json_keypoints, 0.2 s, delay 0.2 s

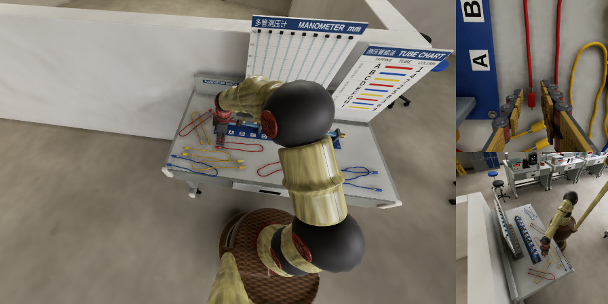R 528 286 33, 0 10 -99, -100 1 0, 27. Base. Camera 43 201 747, 49 4 -87, 10 -100 0
{"arm": {"points": [528.4, 274.3, 152.5, 551.5, 286.1, 33.0, 504.3, 286.4, 33.2]}, "base": [0.0, 0.0, 0.000]}

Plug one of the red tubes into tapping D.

{"arm": {"points": [527.7, 273.5, 140.2, 551.3, 285.6, 20.8, 504.2, 286.0, 20.8]}, "base": [0.2, 0.0, 0.000]}
